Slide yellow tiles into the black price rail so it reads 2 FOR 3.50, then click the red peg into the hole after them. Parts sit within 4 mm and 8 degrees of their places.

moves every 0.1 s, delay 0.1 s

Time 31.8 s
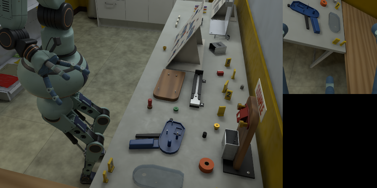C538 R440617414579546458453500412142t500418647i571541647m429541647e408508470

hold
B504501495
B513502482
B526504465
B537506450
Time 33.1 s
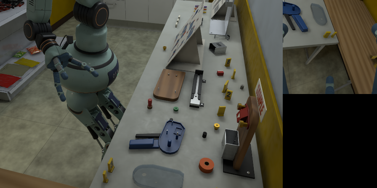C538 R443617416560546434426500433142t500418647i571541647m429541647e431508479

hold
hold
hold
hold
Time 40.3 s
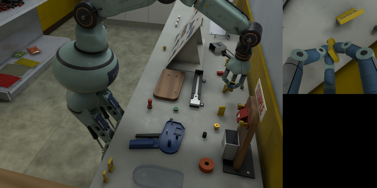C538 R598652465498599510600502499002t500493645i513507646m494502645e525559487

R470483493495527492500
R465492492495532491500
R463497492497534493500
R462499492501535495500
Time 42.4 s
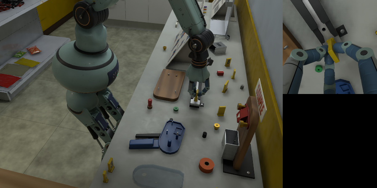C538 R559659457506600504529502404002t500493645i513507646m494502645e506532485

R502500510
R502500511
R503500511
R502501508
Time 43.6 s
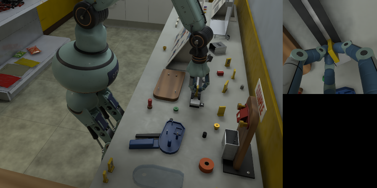C538 R561660468507600503529501404002t500493645i513507646m494502645e508531490

R508500534
R509500535
R509500535
R509500535
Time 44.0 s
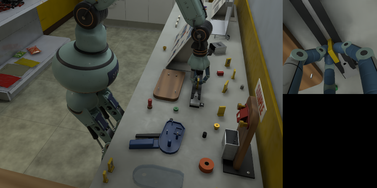C538 R565660482507600502529500404002t500493645i513507646m494502645e510530497

R509499535
R508499533
R507500530
R506500523
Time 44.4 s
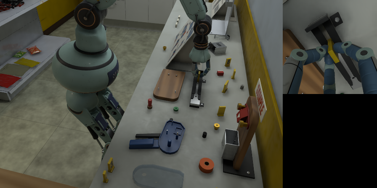C538 R569660497507600502529500404002t500493645i513507646m494502645e511530505

R504500515
R502500507
hold
hold
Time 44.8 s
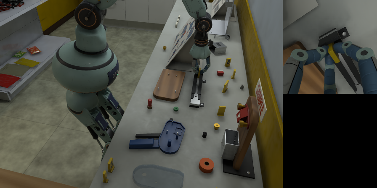C538 R570660503507600502529500404002t500494645i513508646m495503645e512530508

R501499502t500509495i487492493m513493492
Rt500499500i499500500m501500500
R501498502t500498500i502501500m498501500
R501497502t500495500i503501499m497501499
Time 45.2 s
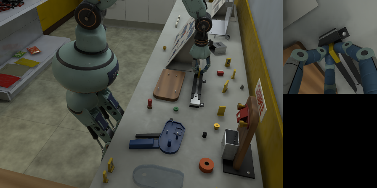C538 R570660503506600502529500404004t500494645i514509647m494504646e512530508

R500491502t500486501i508503499m489505500
R500483501t500473502i518509499m482509500
R501474496500498499500t500472501i515508500m483509501
R505468491499494498500t500487501i506503501
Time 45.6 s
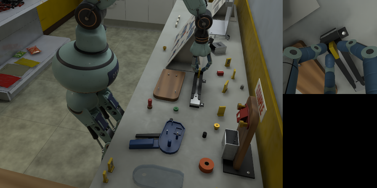C538 R570656504507600502529500404026t500481645i522513646m485509646e510528509

R516475481498486494500t500498501i498499501
R527487472498479491500
R532494466499476490500m499501500
R531497466501476491500
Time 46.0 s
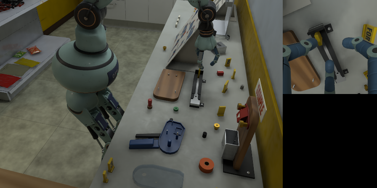C538 R577646497514599502547495412047t500468647i528516647m474515647e506524506

R530500468504476493500
R530503469507477495500
R528509474507480496500
R524514481506483496500
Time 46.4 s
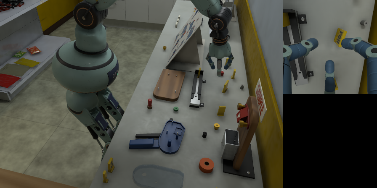C538 R590646483521597515574494433046t500469647i527516647m473515647e512533496

R516516491504490497500
R508515499
R502510502500499499500
hold
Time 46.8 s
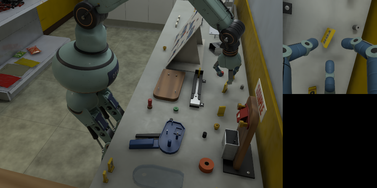C538 R598652478522595525583495445046t500469647i527516647m473515647e518543490

R500500500500500500500
hold
hold
R502506502t500505500i495497500m504498500
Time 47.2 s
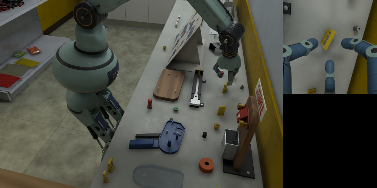C538 R598653479522594525584495446046t500469647i527516647m473515647e518544490

R503513503
R504520504t500505500i495497500m504498500
R505522505t500505500i495497500m504497500
R505520505t500505500i495497500m504497500
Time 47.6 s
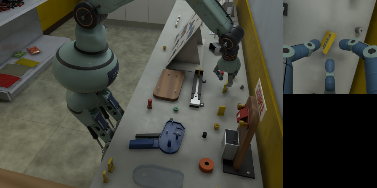C538 R599659480522594525584495446036t500474647i522513647m477513647e521549490

R504516504t500505500i495497500m504497500
R502509502t500505500i495497500m504498500
Rt500505500i495497500m505498500
Rt500505500i495497500m505498500
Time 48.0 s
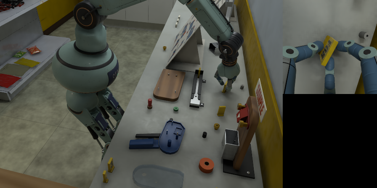C538 R601665481522594525584495446024t500481647i516509647m482510647e523552490

Rt500505500i495497499m505498500
Rt500505500i495497499m504497500
Rt500505500i495497500m504497500
Rt500500499i500499500m505497500
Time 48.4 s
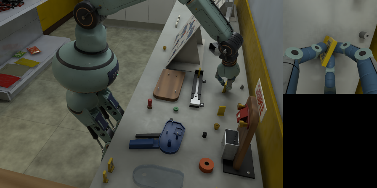C538 R601665481522594525584495446014t500485647i512507647m486508647e523552490

Rm505497499
Rt500500499m506496499
Rm505496499
Rt500501500m505496500
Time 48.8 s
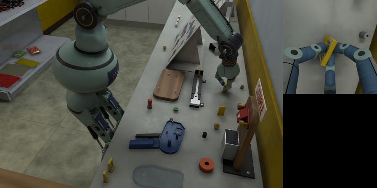C538 R601665481522594525584495446011t500484647i511506647m491506647e523552490

Ri498499499m502498499
Rt500510496i489494494m510493493
Rt500518491i480488487m519488485
R500498500t500523487i476486482m524485480
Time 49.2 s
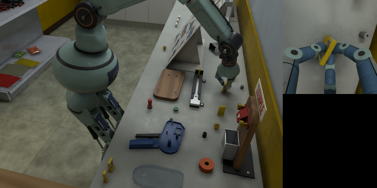C538 R601665481522594525584495446007t500484647i509505646m494505647e523552490

R500491500i480487484
R500482500i478486483m523484481
R499471499m522484481
R495463497498499499500
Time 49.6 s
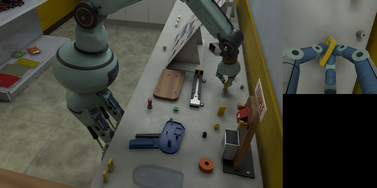C538 R601661481522594525584495445003t500486646i506505645m495505646e522549490

R483465489492497498500
R471473481487495497500
R462484474486493498500
R456492469486491499500
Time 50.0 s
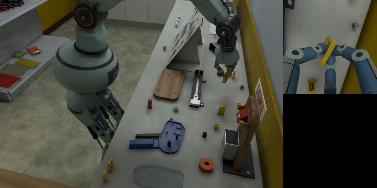C538 R592646475525596513586485451003t500486646i506504645m495504646e510532493

R455498467493489503500
R455501467502488507500
R457504466512488510500
R461506468518488511500
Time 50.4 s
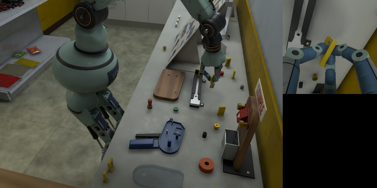C538 R575645463520598510592485465003t500486646i506504645m495504646e504528489

R469515474517490509500
R480524483511493506500
R489525492506497504500t500522487m521483482
R496521498
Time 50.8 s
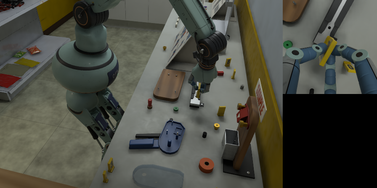C538 R560652452504594534598504478003t500486646i506504645m495504646e507540473

R499512500t500521488m524485480
hold
hold
R501503501499500500500
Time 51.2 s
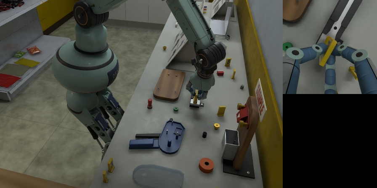C538 R560656452503594534597505478003t500486646i506504645m495504646e508541472

R502506502497500500500
R502506504
R501504506498501500500
R502503508
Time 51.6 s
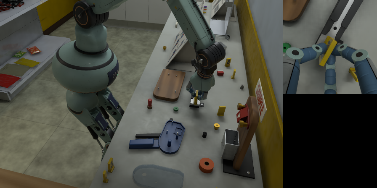C538 R560658452503595532597505478003t500486646i506504645m495504646e508542473

R503501510
R503500511
R503500510
R502500508
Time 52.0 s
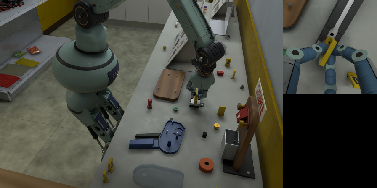C538 R561659456503595531597504477003t500486646i506504645m495504646e509541476

R501501505
R501502503
R500503502
R501501505
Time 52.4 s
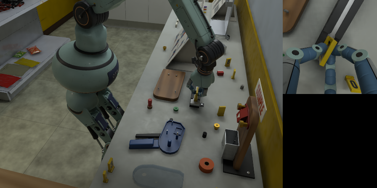C538 R562660459503595531597504477002t500486646i506504645m495504646e509540477

R502500509
R504500515
R506500521
R507500527
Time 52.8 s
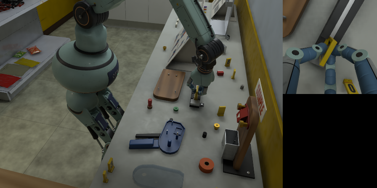C538 R563660464503595531597504477002t500486646i506505645m495504646e510539480

R507500530
R508500531
R508500531
R508500530
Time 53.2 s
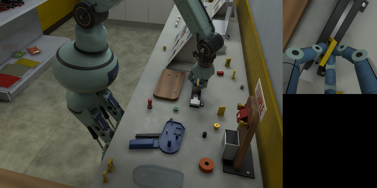C538 R566660475503595531597504477003t500486646i506505645m495504646e512537485

R507500530
R507500528
R506500525
R505500518
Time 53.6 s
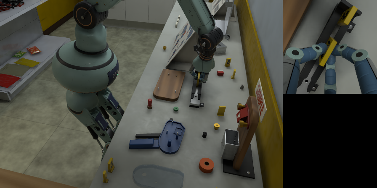C538 R569660488503595531597504477003t500486646i506505645m495504646e513536491

R503500512
R501500506
hold
R500500500
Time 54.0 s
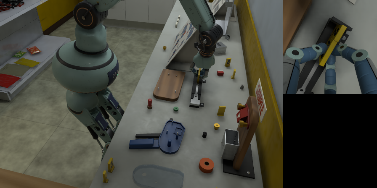C538 R571660494503595531597504477003t500486646i506505645m495505646e514536494

hold
Rt500516491i483489488m518488486
Rt500506497i494496496m507496496
R500499500t500499500i501500500m499500500
Rt500497500i503502500m497502500
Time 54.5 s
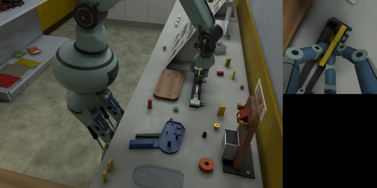C538 R571659494503595531597504477005t500485647i506505645m494505646e514536494

R500498499t500496500i504502500m496502500
R500492497t500484499i515508501m483509500
R499484494t500483499i517509501m481510500
R496475489499502501500t500490500i515508501m484508500
